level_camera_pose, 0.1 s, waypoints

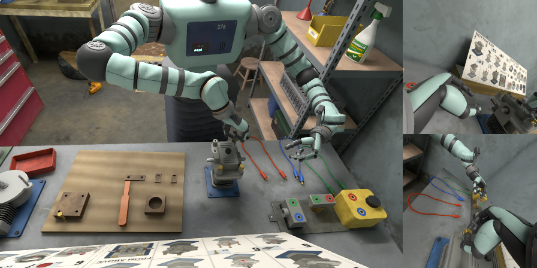R 138 517 477, -2 100 1, 94 2 -35, 2, tips 15 29 89, 15 50 92, 5 36 60. L 314 521 440, -96 26 -8, -9 0 100, 12, tips 13 -22 104, 13 -56 105, 5 -37 62. Base. Camera 678, 4 72 69, 100 -6 0
R535629369498600501594502465002t500500500i500500500m500500500 L579630360404526492491500600012t500500500i500500500m500500500 B500500500

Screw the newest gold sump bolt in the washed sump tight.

R534629370499600501549501413000t501508497i502489494m500500497 L578630360404526492491500600011
